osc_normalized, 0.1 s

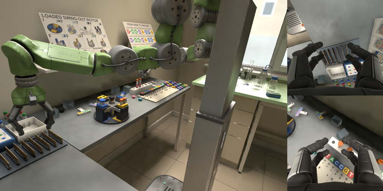R 554 -316 178, 51 42 -75, 63 -78 -1, 34, tips 19 -25 147, 18 25 147, -18 25 147, -18 -25 147. L 342 603 186, -1 0 -100, 31 95 0, 63, tips 18 39 146, 18 -40 146, -18 -40 147, -18 39 146. Base. Camera -255 838 527, 52 -78 -35, -82 -58 7

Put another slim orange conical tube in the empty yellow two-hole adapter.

[0.013, -0.096, -0.003, -0.002, 0.006, -0.077, 0.46, 0.000, 0.000, 0.000, 0.000, 0.000, 0.000, 0.000, 0.000, 0.000, 0.000, 0.000, 0.000, 0.000, 0.000, 0.000, 0.000, 0.000, 0.000, 0.00, 0.000, 0.000, 0.000, 0.000, 0.000, 0.000, 0.000, 0.000, 0.000, 0.000, 0.000, 0.000, 0.000, 0.000, 0.000]
